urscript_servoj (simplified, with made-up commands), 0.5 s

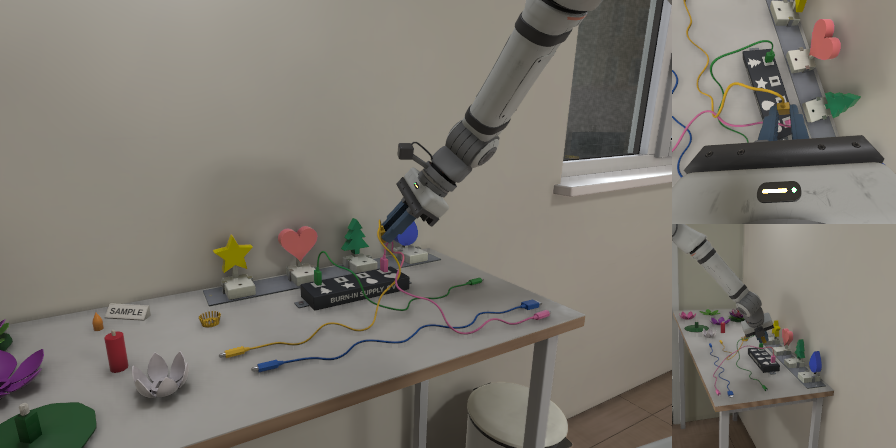R joints 0 32 106 -114 -36 36, 664 115 126, 37 54 -76, 92 -11 37, 16. Torso joints 454. Camera -40 432 339, 93 -28 -25, -29 -96 -2
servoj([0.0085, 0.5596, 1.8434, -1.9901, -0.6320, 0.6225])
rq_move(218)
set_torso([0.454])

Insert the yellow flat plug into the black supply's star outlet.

servoj([-0.0510, 0.9049, 1.3303, -2.2554, -1.1467, 0.9903])
rq_move(255)
